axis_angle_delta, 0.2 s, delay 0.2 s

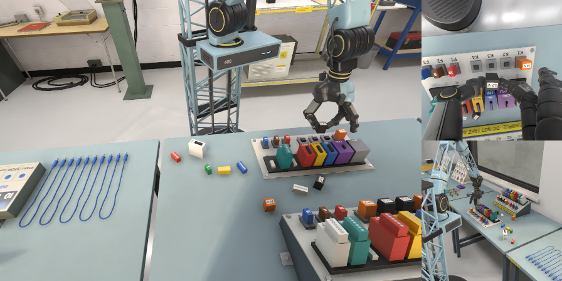R 598 97 105, 3 6 -100, 48 88 6, 21, tips 0 -23 175, 30 104 173, 0 21 177, -30 95 176. Camera 964 -509 585, -67 30 -68, 44 90 -3

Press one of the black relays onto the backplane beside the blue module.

position: -0.9 1.0 -2.9; rotation: 0.01 0.01 1.00 7.7; gripper: 0.6; thumb: 0.0 2.9 -1.4; index: 0.0 0.0 0.0; middle: 0.0 -4.4 -2.5; ring: 0.0 0.0 0.0
